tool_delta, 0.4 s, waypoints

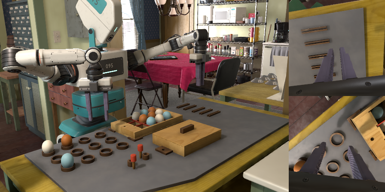R -203 395 1140, 1 100 0, 100 -1 -6, 56. L 292 357 1539, 0 100 0, 74 0 67, 16. Base. Camera 494, -1 26 96, 100 3 0

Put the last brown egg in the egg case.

R395391511501499500500 L500500500500500500500 B500500500
